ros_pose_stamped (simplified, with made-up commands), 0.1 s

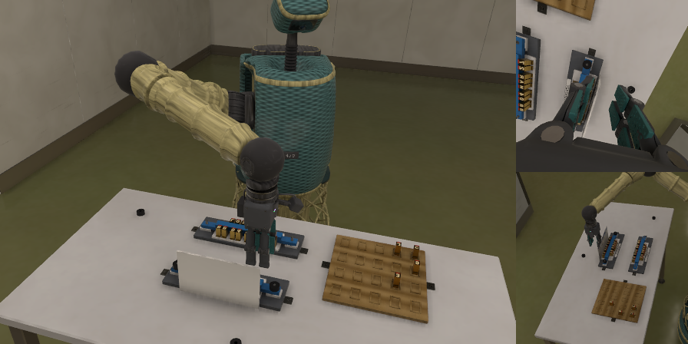R 835 -131 1061, -1 1 -100, 95 -31 -1, 38. Base. Camera 1622 -180 1703, -87 4 -49, 3 100 2
pose: {position: {x: 0.8348, y: -0.1314, z: 1.0607}, orientation: {x: -0.808, y: -0.589, z: -0.001, w: 0.007}}
gripper: {position: 0.0385}
base: {forward: 0.0000, left: 0.0000, turn_left: 0.000}

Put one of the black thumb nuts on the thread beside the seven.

pose: {position: {x: 0.8851, y: -0.1514, z: 1.0295}, orientation: {x: -0.806, y: -0.592, z: -0.002, w: 0.001}}
base: {forward: 0.0001, left: 0.0000, turn_left: 0.000}
